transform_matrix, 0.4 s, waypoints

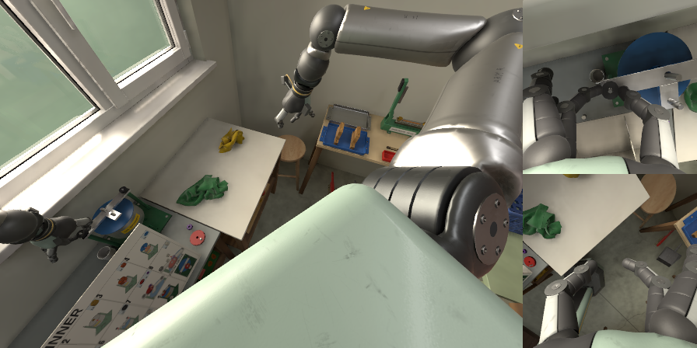R 500 -404 392, 25 0 -97, -1 -100 0, 37, tips 0 -28 145, 23 102 129, 0 26 146, -23 102 129. L 587 404 214, 28 12 -95, 31 -95 -3, 21, tips 0 21 144, 23 -85 142, 0 -18 146, -23 -87 140. Base. Camera 115 -39 831, 46 -30 -84, -54 -84 0
right matrix: 0.967 -0.012 0.255 0.500 -0.011 -1.000 -0.004 -0.404 0.255 0.001 -0.967 0.392; gripper: 0.037; thumb: 0.000 -0.028 0.145; index: 0.023 0.102 0.129; middle: 0.000 0.026 0.146; ring: -0.023 0.102 0.129
left matrix: 0.909 0.308 0.281 0.587 0.285 -0.951 0.121 0.404 0.305 -0.030 -0.952 0.214; gripper: 0.021; thumb: 0.000 0.021 0.144; index: 0.023 -0.085 0.142; middle: 0.000 -0.018 0.146; ring: -0.023 -0.087 0.140
base: 0.000 0.000 0.000

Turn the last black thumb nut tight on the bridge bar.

right matrix: 0.967 -0.012 0.255 0.499 -0.010 -1.000 -0.007 -0.404 0.255 0.004 -0.967 0.392; thumb: 0.000 -0.029 0.144; middle: 0.000 0.027 0.146; ring: -0.023 0.102 0.130
left matrix: 0.912 0.110 0.394 0.585 0.088 -0.993 0.073 0.405 0.400 -0.032 -0.916 0.214; gripper: 0.003; thumb: 0.000 -0.003 0.134; index: 0.023 -0.080 0.144; middle: 0.000 0.015 0.129; ring: -0.023 -0.080 0.144
base: 0.000 0.000 -0.001
